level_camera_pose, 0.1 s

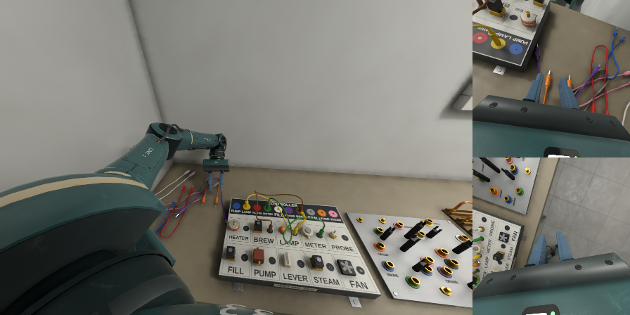R 381 349 9, 23 97 12, 44 1 -90, 22. L -86 477 469, -1 67 -74, -100 0 2, 32. Base. Head 40 34. Camera 535, 0 56 83, 100 0 0
R595587252523597512544501410022 L479619367499567426400500502032 B500500500 E500500

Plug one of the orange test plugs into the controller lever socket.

hold
